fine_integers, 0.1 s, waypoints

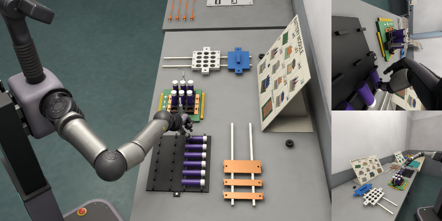R 466 -296 50, 38 -32 -87, 64 77 0, 14, tips 12 21 105, 13 58 105, 5 36 62, -8 34 55. Base. Camera -195 -1310 1263, 36 65 -67, 82 -56 -9
46641,-29603,5002,9038,24801,-2412,1363,1225,2099,10460,1262,5805,10538,548,3638,6187,-830,3406,5524,0,0,0

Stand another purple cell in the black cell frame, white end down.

46866,-29653,2805,9041,24800,-2411,1808,1225,1799,10460,1262,6105,10538,544,3647,6207,-844,3399,5470,-5,-60,7
